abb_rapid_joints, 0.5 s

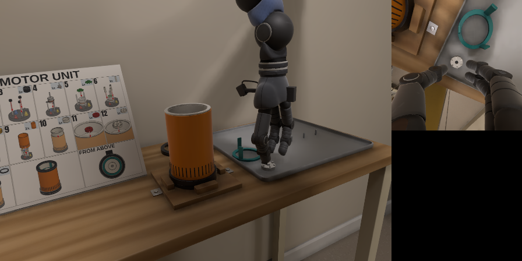R joints 86 42 -124 133 -64 -27 -99, 439 -208 53, -1 -1 -100, 9 -100 0, 39, tips 0 -31 177, 15 30 178, -15 30 178. Torso joints 901. Base. Camera 163 308 307, 68 -66 -32, -71 -70 -7
MoveAbsJ [85.6,41.9,-124.4,133.2,-63.7,-26.8,-99.1], vmax, fine, tool0;
g_MoveTo 39.2;
Set_thumb [0.0,-31.5,176.6];
Set_index [15.2,30.1,178.1];
Set_middle [-15.2,30.4,178.1];
Set_torso [901.1];
Set_base [0.0,0.0,0.0];

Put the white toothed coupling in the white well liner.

MoveAbsJ [85.0,41.9,-125.0,132.3,-62.9,-27.4,-118.8], vmax, fine, tool0;
g_MoveTo 39.4;
Set_thumb [0.0,-32.0,176.5];
Set_index [15.2,29.9,178.2];
Set_middle [-15.2,30.8,178.1];
